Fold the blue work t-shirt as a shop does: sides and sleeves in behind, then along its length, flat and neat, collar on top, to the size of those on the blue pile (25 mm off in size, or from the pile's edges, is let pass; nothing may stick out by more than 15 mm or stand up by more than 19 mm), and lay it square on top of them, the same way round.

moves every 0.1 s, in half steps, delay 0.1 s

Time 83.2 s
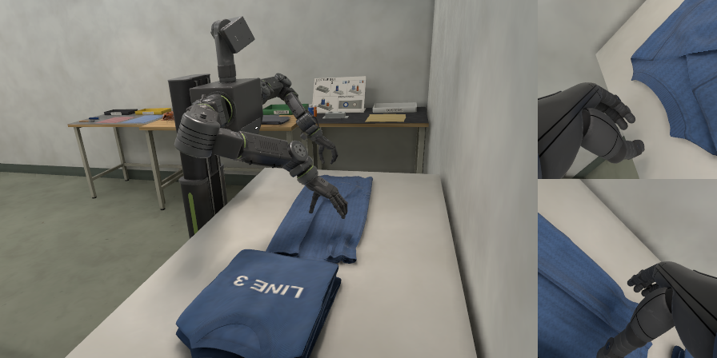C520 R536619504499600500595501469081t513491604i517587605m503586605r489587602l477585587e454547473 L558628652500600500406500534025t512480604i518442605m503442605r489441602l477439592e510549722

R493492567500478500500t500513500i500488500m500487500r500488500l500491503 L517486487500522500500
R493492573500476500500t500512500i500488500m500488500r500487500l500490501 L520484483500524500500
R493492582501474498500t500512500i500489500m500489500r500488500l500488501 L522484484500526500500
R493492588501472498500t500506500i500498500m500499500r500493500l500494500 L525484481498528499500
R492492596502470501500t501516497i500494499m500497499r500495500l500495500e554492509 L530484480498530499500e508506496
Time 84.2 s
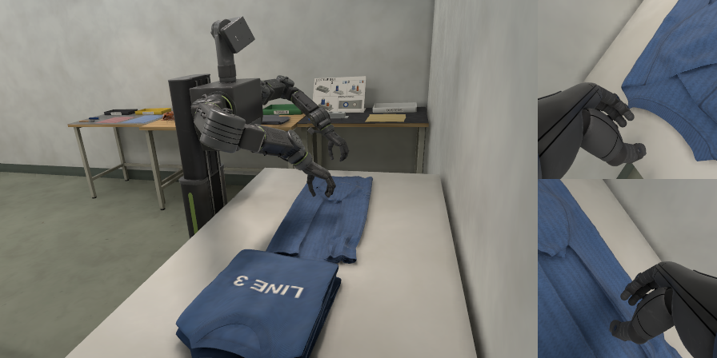C520 R535617536500600500600500505025t513522604i517559605m503561605r489562602l477564592e471546477 L568624645499600500424499565032t512483604i518438605m503439605r489438602l477437592e515551720

R496496625503458499500t499490502i500505501m500502501e597498546 L536488472501540498500
R497496627503458499500 L536490472501542498500
R498498630503458499500 L536492472499542497500
R500500630500458500500 L537494470498544499500
R501500633500458500500 L535496469498544499500
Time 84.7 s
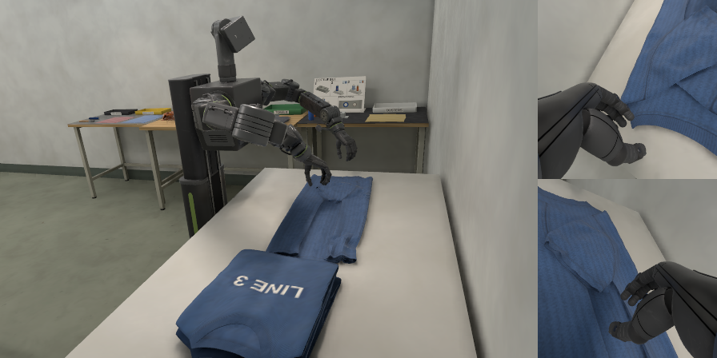C520 R535616560500600500595500532031t512518605i517561605m503562605r489562602l477563592e490546485 L575622640500600501444499583032t512483604i518438605m503439605r489438602l477437592e521555716

R501500633500458500500 L536496467500544500500
R503500633503458499500e590498594 L534498467500542500500
R504502632503456499500 L534500467501542498500
R505506630503458499500 L533502469501542498500
R507508628503458499500 L531506468501542498500
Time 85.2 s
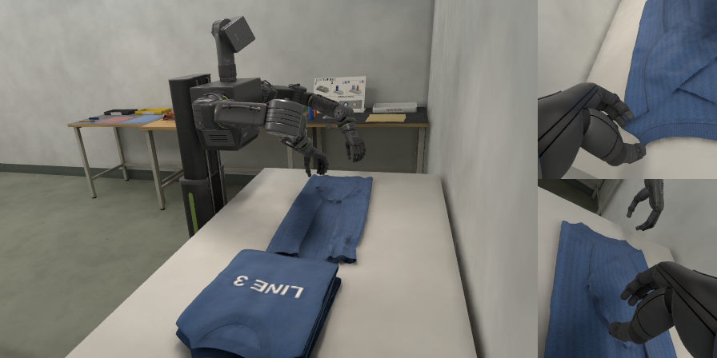C520 R536617586500600499582501557031t512517605i517561605m503562605r489562602l477563592e509547502 L583622634499600500471500596032t512483604i518438605m503439605r489438602l477437592e529561710

R508510625503460499500 L531508470498540499500
R510512621502462501500 L529510469498540499500
R510512612500464500500 L528510471498538499500
R510514606501464498500 L528512471500536500500
R511514598501466498500 L526512473501532498500
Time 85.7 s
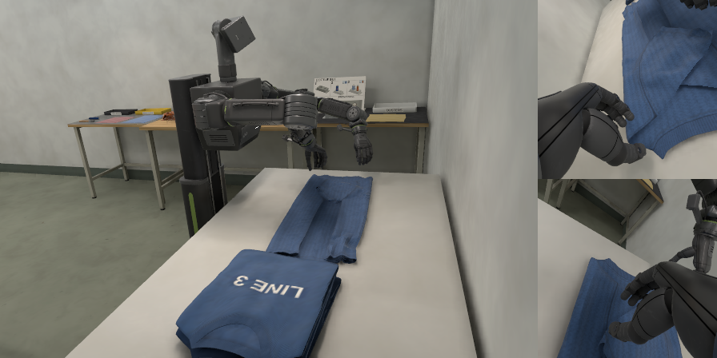C520 R538619611499600499564501577031t512517605i517561605m503562605r489562602l477563592e521547523 L589624628500600500498500600032t512483604i518438605m503439605r489438602l477437592e538566701

R510516592503468499500 L525512474501532498500
R512518581503472499500e513540565 L522512478501530498500
R512520573503474499500e507558551 L521512480500528500500
R511524564503476499500e502574545 L519512481500524500500
R511528558503478499500e499566542 L517510480500522500500
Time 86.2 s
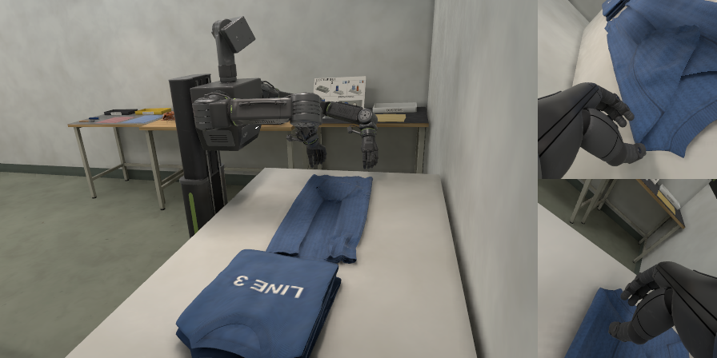C520 R540623630500600500544501590031t512517605i517561605m503562605r489562602l477563592e525553540 L595627623500600500521500598032t512483604i518438605m503439605r489438602l477437592e545571689

R509532551501480498500e495568541 L514510483501520498500
R507530542501484498500e494562538 L511508487501516498500
R503520528500488500500e494546525 L507506492
L502502494500506500500
hold
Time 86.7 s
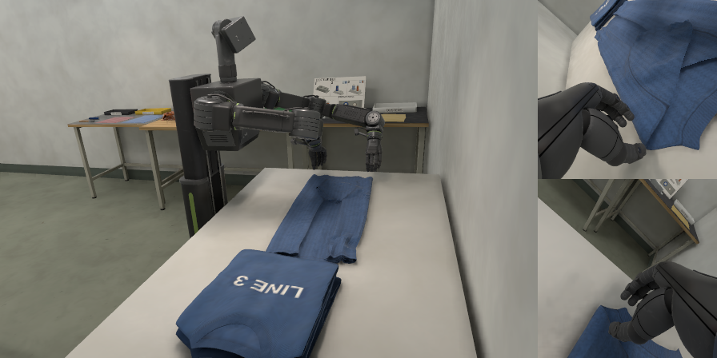C520 R543628639500600500534500594031t512517605i517561605m503562605r489562602l477563592e524562546 L598629621500600500532500595032t512483604i518438605m503439605r489438602l477437592e548572684

hold
hold
hold
R495504496 L495502496
R494508492e495520490 L492506491
R493514489e492532487 L489512488
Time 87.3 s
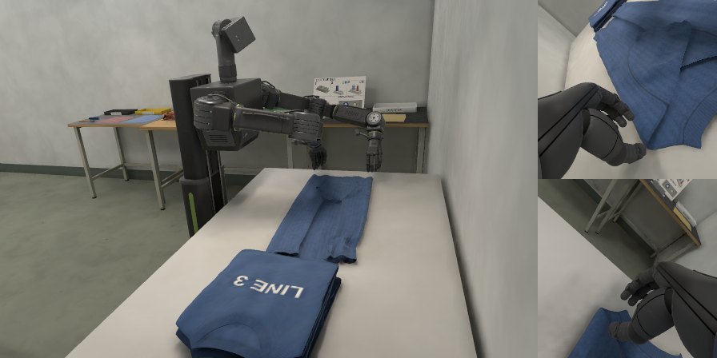C520 R542629639500600500533500595031t512517605i517561605m503562605r489562602l477563592e524564546 L598629620500600500533500594032t512483604i518438605m503439605r489438602l477437592e548572683

R494516487e491536489 L488516486
R495520488e489536488 L490518486
R495522490501500498500e489536490 L489520488
R494524492e488538492 L492522491503500499500
R496524494e487536494 L494524494
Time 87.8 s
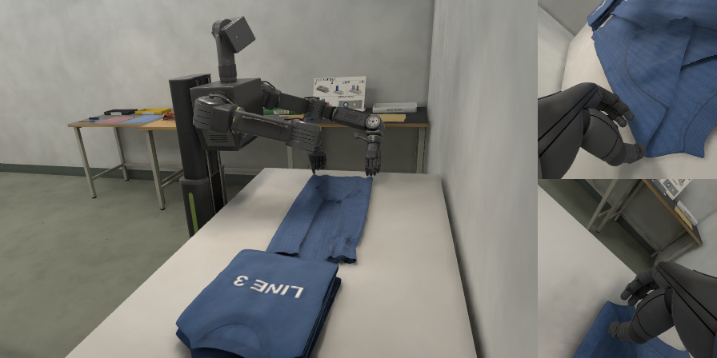C520 R542633637500600500532500595031t512517605i517561605m503562605r489562602l477563592e522571544 L596633618500600500533500594032t512483604i518438605m503439605r489438602l477437592e548574682

R497524497e488536498 L496524494
R497524497e487536500 L496524494
R497520497e487534500 L495522496
R497518497e487530500 L497518497
Re491522501 L496510499500500500500
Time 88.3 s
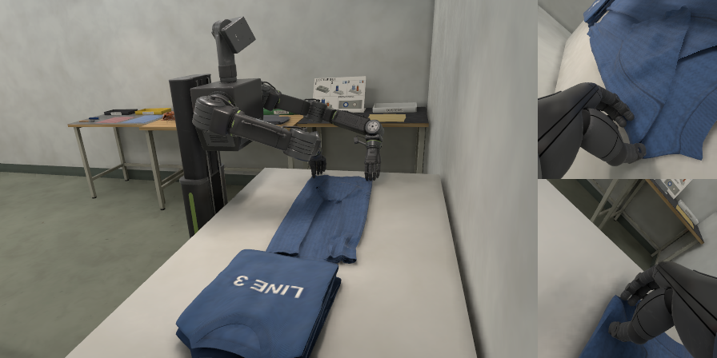C520 R542638637500600500532500595031t512517605i517561605m503562605r489562602l477563592e520577543 L596638617500600501533499594032t512483604i518438605m503439605r489438602l477437592e548576681

hold
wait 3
Rt500499500 L498500499
R498502499
L498502499
L498502499
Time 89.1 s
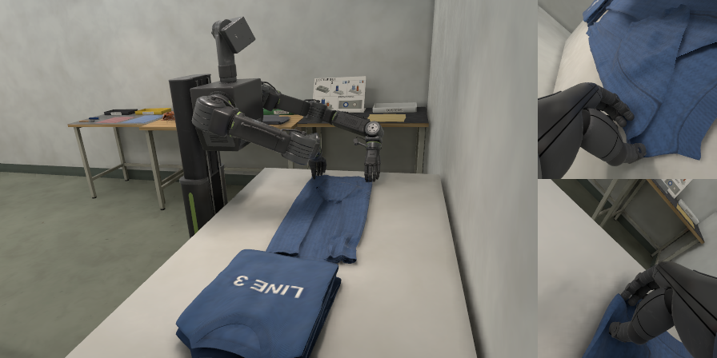C520 R542639637500600500532500595032t512517605i517561605m503562605r489562602l477563592e519580543 L595639617500600500533499594032t512483604i518438605m503438605r489438602l477437592e548577680

R496502499 L498502499m501500500
L498502499
R496502499 L498502499
R498502499t501499500 L498504499
R498504499
Lm499500500
Rt501500500
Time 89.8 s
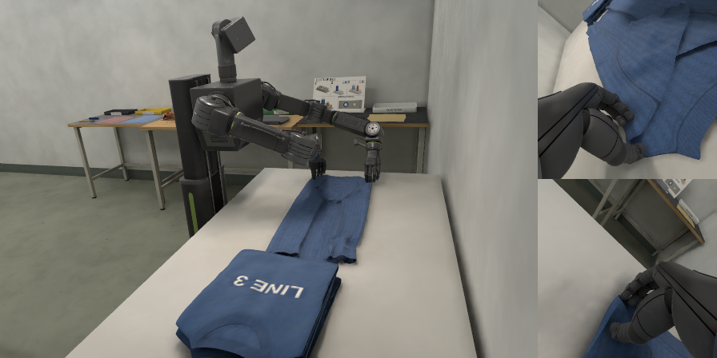C520 R542639637500600500532500595032t512516604i517561605m503562605r489562602l477563592e518580543 L596639617500600500533500594032t512483604i518439605m503438605r489438602l477437592e548577680

hold
hold
R498502499t502500500 L498504499
hold
R498504499
Li499500501m500500501
Rt502501500
hold
Rt502501501 Li500499500
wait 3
Li500499500
Rt501506500i500496500m500496500r500496500l500496500 L497504497t500495500i500505500m500504500r500505500l500505500
R496504494i500495500m500495500r500495500l500495500 L496504492m500505500
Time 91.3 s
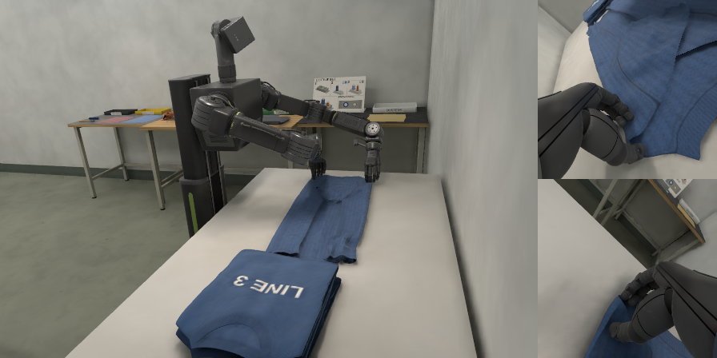C520 R542639637500600500532500595031t512517605i517560605m503561605r489561602l477563592e519580544 L595639617500600500533500594031t512482604i517439605m503439605r489439602l477438592e548577680

R495502490i500495500m500495500r500495500l500495500 L494504487t500495500i500506500m500505500r500505500l500506500
R494504487t501507500i500495500m500495500r500495500l500495500 L494504486t500496500i500506500m500505500r500506500l500505500
R495504488i500495500m500495500r500495500l500495500 L492504485t500496500i500506500m500504500r500506500l500505500
R495504488t501505500i500495500m500495500r500495500l500494500 L492504485t500496500i500505500m500504501r500506500l500505500
R495504490t501506500i500495500m500495500r500495500l501494500 L494504486t500496500i500505500m500504501r500506500l500505500
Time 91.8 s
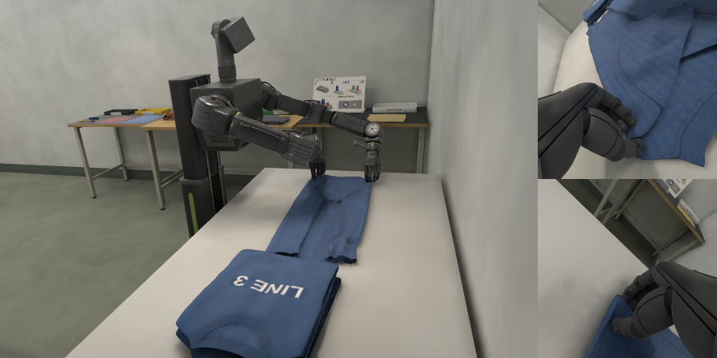C520 R541639635500600500532500595017t512524605i517553605m503553605r489554602l476555592e518580542 L595639615500600500533500595017t513477605i517448605m503447605r489448602l477446592e548577679

R495502490t501506500i500495500m500495500r500495500l501494500 L494504487t500495500i500505500m500504501r500506500l500505500
R496504492t501506500i500495500m500495500r500495500l500494500 L495504490t500495500i500504501m500504501r500506500l500505500
R498504493t501506500i500494500m500495500r500495500l500494500 L496504492t500494500i500504501m500504501r500506500l500505500
R497504495t501506500i500494500m500495500r500495500l500494500 L496504494t500494500i500505500m500504501r500506500l501505500
Rt501507500i500493499m500494500r500495500l500494500 Lt500492499i500506498m500505500r500506499l501505500
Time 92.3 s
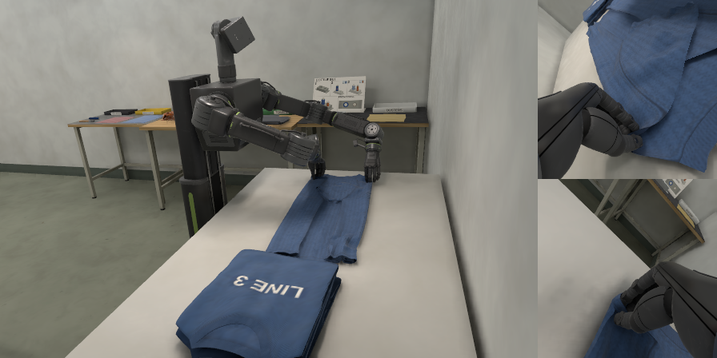C520 R540639634500600500532500595004t512530605i518547606m503546606r489546602l477546592e518580540 L594639613500600500533500595004t513473605i517457606m504455605r489456603l476453592e548578678

R499504497t501508499i500492498m500494499r500495500l500495500 Lt500491499m500505500l500505500
R499504497500502500500t501504499m500493499r500495500 Lt500496499i500501500m500505500l500505500
Rt502516495i499491497m501495497r500496500 Lt500490497i500503499m500501499l500503500
Rt504529488i498485494m501492495r500497500 Lt502477491i499511496m500505497
Rt506540479i497479490m501489493 Lt503466483i498517492m501508495
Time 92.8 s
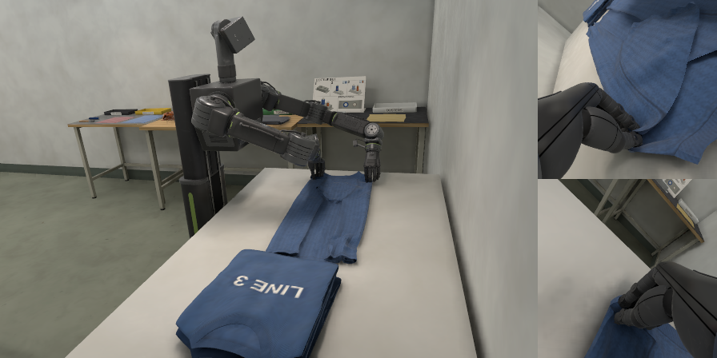C520 R540639634500600500533500594000t511532606i518544606m503544607r489539602l476540592e518580540 L594639612500600500533500595000t513471606i518458606m503458605r489461602l477460592e549578678

Lt504462479i497520490m501509495
Rt506539479 Lm501509495
hold
hold
hold
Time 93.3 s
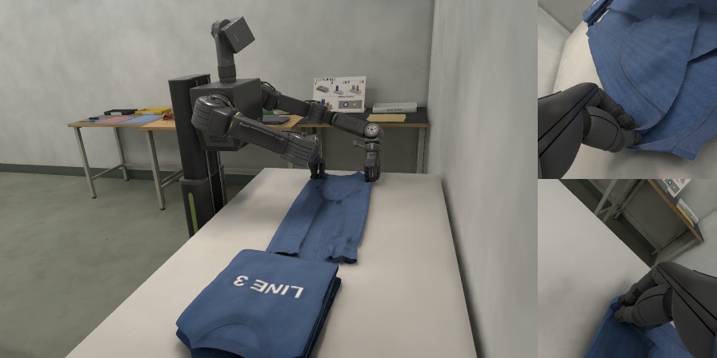C520 R540639634500600500533500594000t513533606i519544606m508545607r489538602l477540592e518580540 L594639612500600500533500595000t513469605i518457606m502459605r489461602l477460592e549578678

hold
R499502497 L498502499
R497496495 L497496497
R497488491e494508487 L496488492
R494478486e490512480 L494478486
R492468480e493506477 L493468481
R490460478e502484473 L490460478
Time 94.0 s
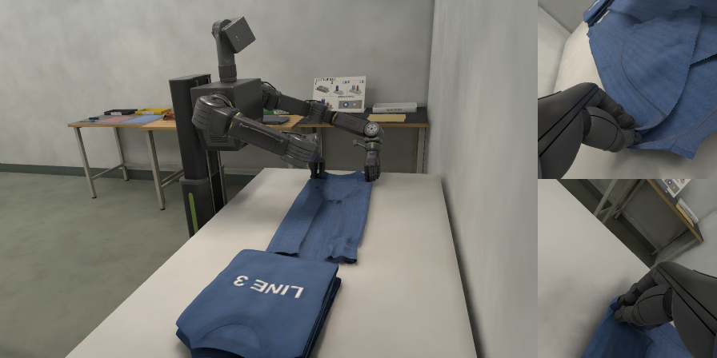C520 R540637633500600500533500594000t513533606i519544606m508545607r489538602l477540592e518581539 L594638611500600501533499595000t513469605i518457606m502460604r489461602l477460592e549577678

R490456474 L489454475
R488450471 L486450470
R487448469 L486446466
R486444464 L484444463
R483444461 L485444462
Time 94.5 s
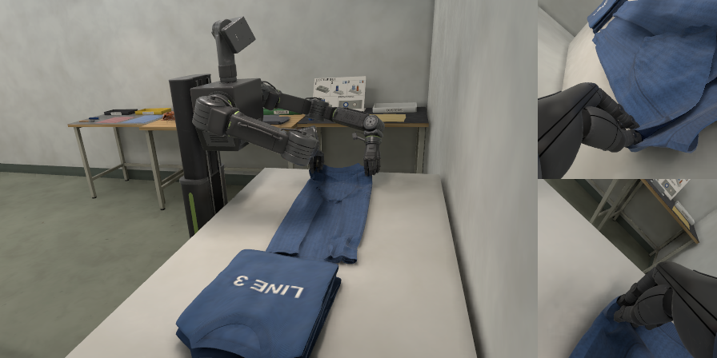C520 R538627627500600500533500594000t513533606i519544606m508545607r489538602l477540592e518576531 L592628606500600501533499595000t513469605i518457606m502460604r489461602l477460592e550574678

R482442457 L484442457
R482442457 L483442455
R482444452 L482442452
R482444452 L480444452
R480448450 L480446450
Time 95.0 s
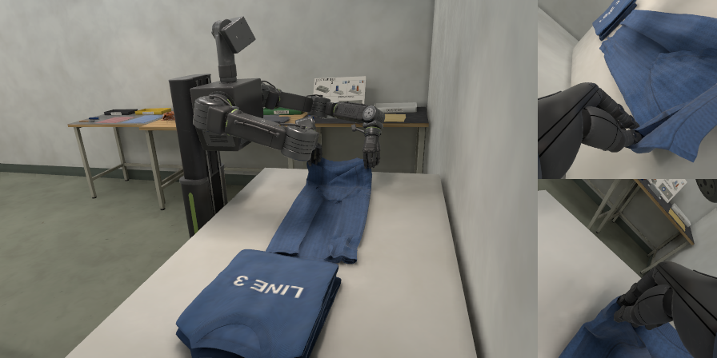C520 R535617619501600500533500594000t513533606i519544606m508545607r489538602l477540592e518570524 L589618598500600501533499594000t513469605i518457606m502460604r489461602l477460592e552571676

R481450448 L480448450e515480473
R481454448 L480452450e516480469
R480458450 L480458450e514482471
R480464452 L480464450e512486468
R481468454 L482468452e513486466
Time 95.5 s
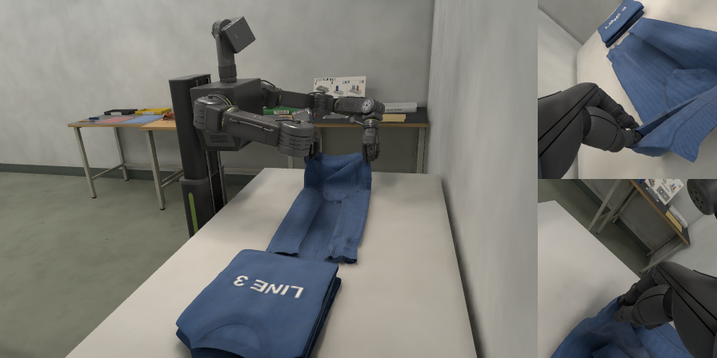C520 R532608609501600500533499594000t513533606i519544606m508545607r489538602l477540592e515564514 L586609588500600501533499595000t513469605i518457606m502460604r489461602l477460592e555567671

R483474455 L481472454
R484478459 L484476459
R486482464 L484482463
R486486470 L488484471498500499500
R490490480 L490490480
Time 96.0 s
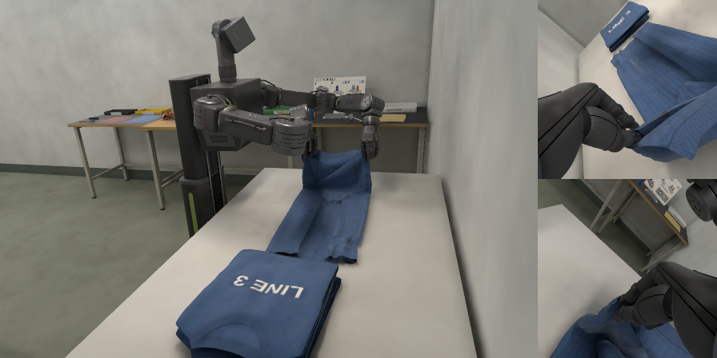C520 R529603601500600500533500594000t513533606i519544606m508545607r489538602l477540592e510561506 L583604580500600501533499594000t513469605i518457606m502460604r489461602l477460592e557565666

hold
hold
L498498499
hold
hold
hold
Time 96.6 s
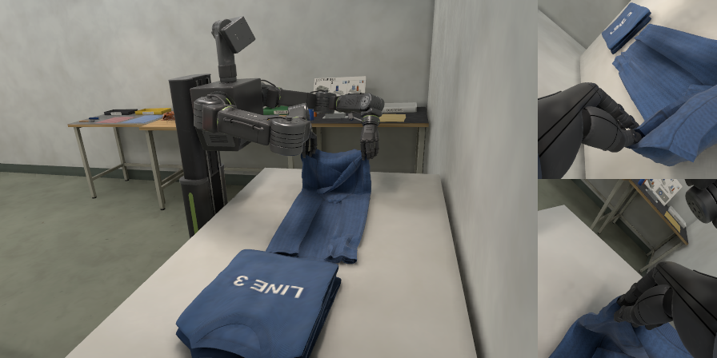C520 R528603599500600500533500594000t513533606i519544606m508545607r489538602l477540592e509560504 L582603578500600500533500594000t513469605i518457606m502460604r489461602l477460592e557565664

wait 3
B500497500
B500490500
B500479500
B500467500
B500456499
B500446499
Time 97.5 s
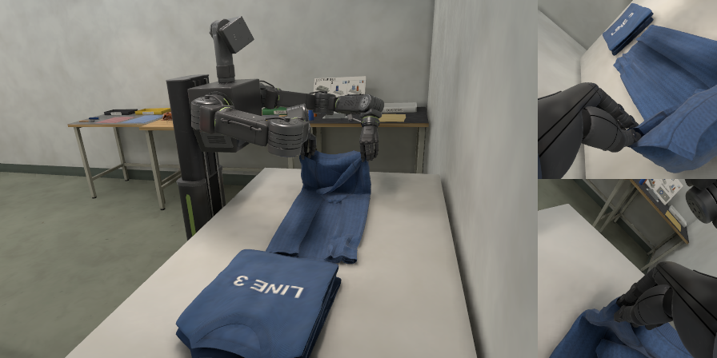C520 R526603593500600500533500594000t513533606i519544606m508545607r489538602l477540592e506560496 L580603572500600499533500594000t513469605i518457606m502460604r489461602l477460592e555565657

B500439499
R498500499 B500434500
B500431499
B500429499
B500429499
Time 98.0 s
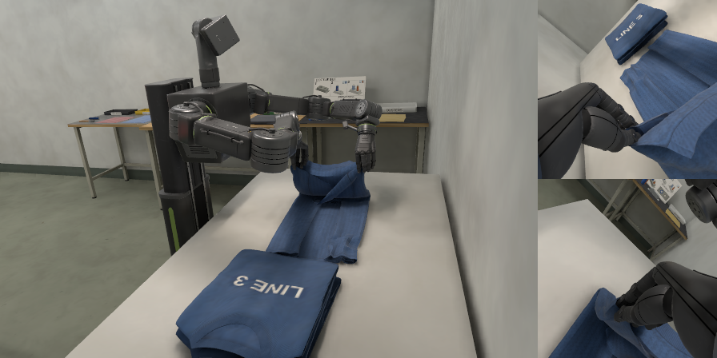C520 R516603563500600500533500594000t513533606i519544606m508545607r489538602l477540592e496560467 L569603542500600500533500594000t513469605i518457606m502460604r489461602l477460592e545565628

B500432499
B500437499
B500443499
B500451500
B500461500
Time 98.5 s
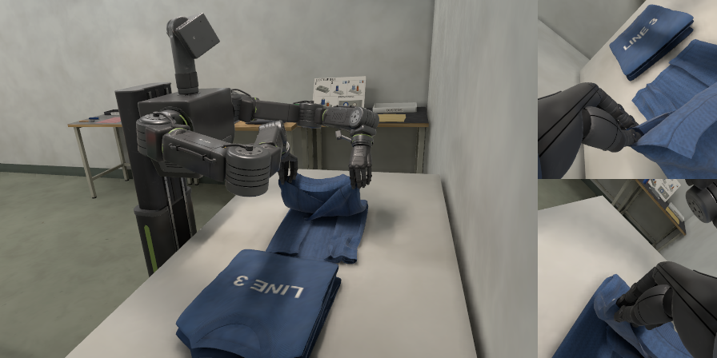C520 R504603530500600500534500594000t513533606i519544606m508545607r489538602l477540592e484560435 L558603509500600500533500594000t513469605i518457606m502460604r489461602l477460592e534565596

B500472500
B500483500
hold
hold
hold
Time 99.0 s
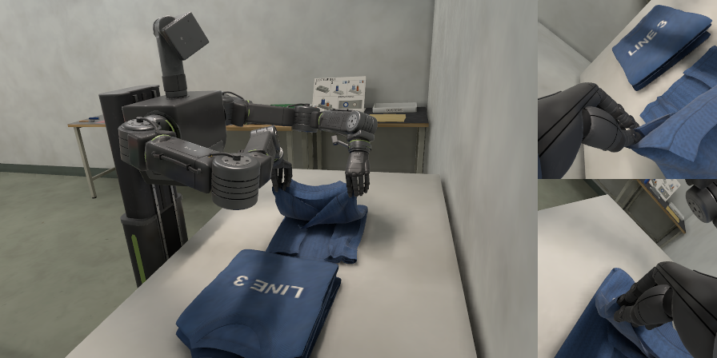C520 R500603518500600500534499594000t513533606i519544606m508545607r489538602l477540592e480560423 L553603497500600500533500594000t513469605i518457606m502460604r489461602l477460592e529565583

hold
hold
hold
hold
hold
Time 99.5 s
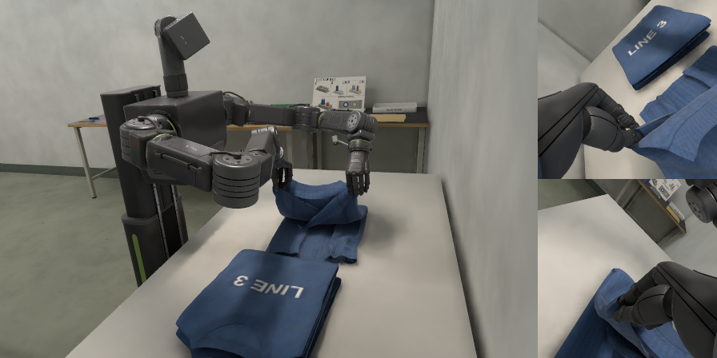C520 R500603519500600500534500594000t513533606i519544606m508545607r489538602l477540592e480560423 L554603497500600500533500594000t513469605i518457606m502460604r489461602l477460592e529565584

hold
hold
R496504494500498500500 L496502494
R495508490 L494508492500498500500
R493514483 L494514486
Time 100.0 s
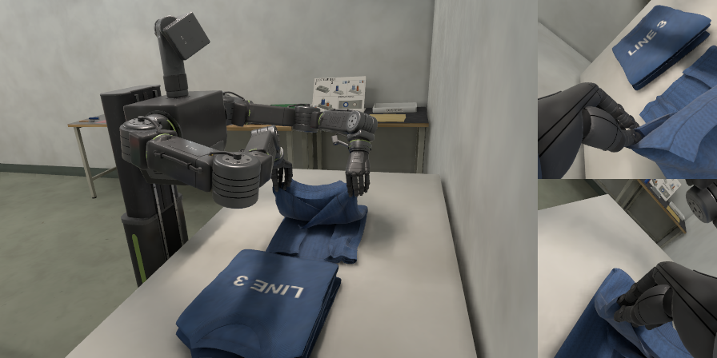C520 R500603518500600500533500594000t513533606i519544606m508545607r489538602l477540592e479560423 L554603497500600500533500594000t513469605i518457606m502460604r489461602l477460592e529565583

R492518479 L493518481
R490524474 L493522477
R489528469 L492526474
R488532467 L490532474
R486534464 L488534471
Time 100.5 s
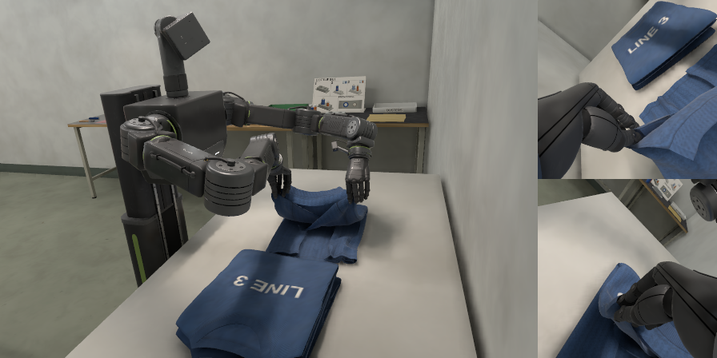C520 R499607514500600500533500594000t513533606i519544606m508545607r489538602l477540592e476562419 L553607493500600500532500595000t513469605i518457606m502460604r489461602l477460592e529567581

R487538462 L489538469
R488540460 L490538467
R488542460 L490542467
R488542460e469498473 L490542467
R487544462e476480476 L489544469
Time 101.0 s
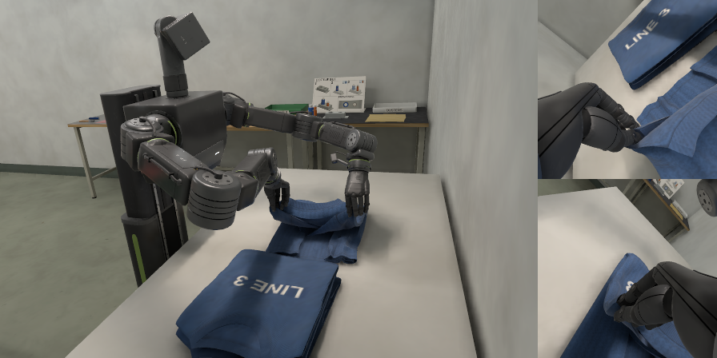C520 R497615506500600500533500594000t513533606i519544606m508545607r489538602l477540592e469565414 L551615487500600500533500595000t513469605i518457606m502460604r489461602l477460592e529570575

R486544464e484466478 L488542471
R488544467e490464484 L490544474
R489544469e492472487 L489542475
R490540474e494480492 L493540477
R491538476e496486494 L494538479
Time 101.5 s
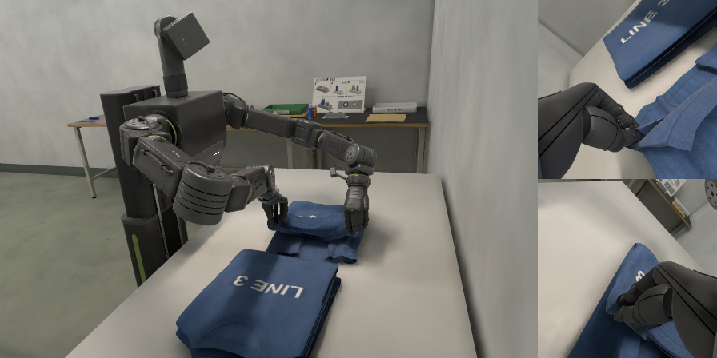C520 R495624500500600500533500594000t513533606i519544606m508545607r489538602l477540592e466561409 L549624481500600500533500595000t513469605i518457606m502460604r489461602l477460592e528575570

R492536480e497492497 L493536483
R493534483e497496497 L494532487
R494530487e497500497 L495528490
R495526490e500500500 L496524492
R496522494e505498504 L497520495
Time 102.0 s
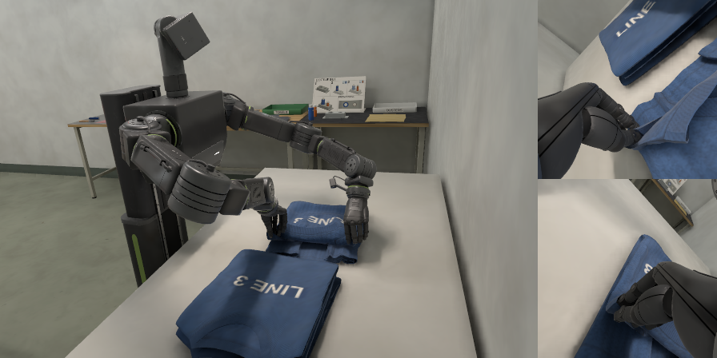C520 R493631496500600500533500594000t513533606i519544606m508545607r489538602l477540592e464559408 L549631478500600500533500595000t513469605i518457606m502460604r489461602l477460592e526578566

R497516497e508496507 L497516497
R498510499 L496510499
hold
hold
hold
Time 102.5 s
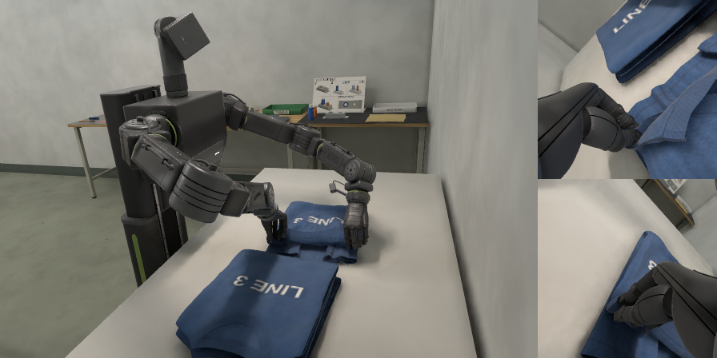C520 R493634495500600500533500594000t513533606i519544606m508545607r489538602l477540592e465559409 L548634478500600500533500595000t513469605i518457606m502460605r489461602l477460592e526579564

hold
hold
hold
R497500503
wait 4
R497498495500502500500t505538480 L497498495t504464480m502508496
R495498490500506500500t503526488i498489495m496492495r500505500l499505500e495492496 L495498490t502475488i499512494m502502498r500495501l499495501
R494498486500510500500t501504497i499502499m496503498r499513500l499513501e490488491 L492498485t500495497i500497499m501492500r500491501l499488501
R493500483500512500500t500490499i499511500m497509499r499519501l500516500e487492489 L491498482t499509499i499488500m500487500r500484500l500483500
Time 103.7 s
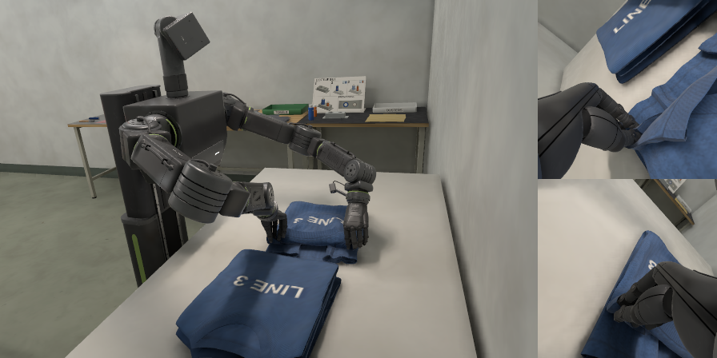C520 R493634495500600500534500594000t512534606i518545606m507545607r489539602l476541592e465559408 L548634477500600500533500595000t514468605i519457606m502460605r489461602l477459592e526579564

R493500483500514500500t501487499i500513500m499511499r500514500e483498488 L491498482t498513500i497488500m501484501r500489500l500489499
R491500482500514500500t501486499i500512498m499511499r502510499l500508499e479502487 L493498483t499514501i498489500r501493499l501495499
R491500482500514500500t500494500i500504499m499505500r501503499l501504499e478506489 L493500483t500506500i499495499m501495500r500495500l501496500
R491498482500512500500e475506486 L493500483t500501500i499499500
R493498483500512500500i500498500r500499500l501501500e475506486 L493498483m500501500
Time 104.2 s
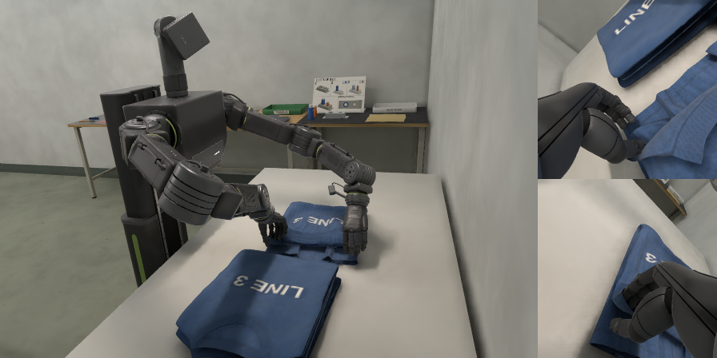C520 R492634491500600500542500591024t513521604i518559605m503558605r490558602l476558592e461559406 L547633473500600500533500595024t513479604i518443605m504442605r490445602l477444592e525579561

R493496483498512499500t500501500i500498500m500499500e473508485 L491496482t500499500
R492494485498512499500 L490492484
R492490485500512500500 L492488485t500499500
R492484485500514500500m500499500 L492482485
R492476485500514500500 L492476485t500498500
